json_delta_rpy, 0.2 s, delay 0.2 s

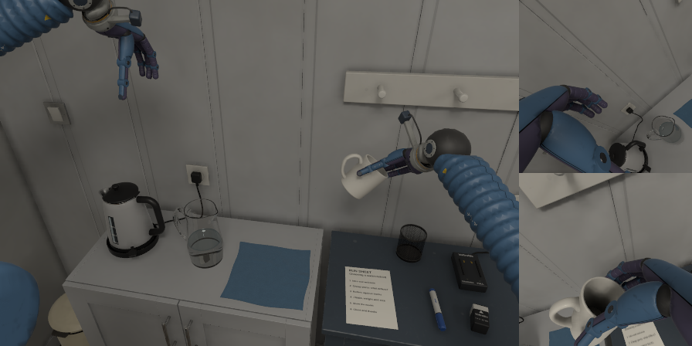R 763 -483 408, 17 81 -57, 84 -42 -35, 87, tips 15 -4 142, 24 97 143, 6 98 143, -10 94 137. L 632 45 662, 0 0 -100, -100 0 0, 116, tips 15 27 139, 23 -111 142, 6 -111 142, -10 -112 137. Camera -113 -409 949, 82 20 -54, 22 -98 -3

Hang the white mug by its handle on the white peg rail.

{"right": {"position": {"x": 19.5, "y": -19.0, "z": 31.8}, "rotation": {"roll": 4.4, "pitch": 1.2, "yaw": -1.3}, "grip": 0.62}}
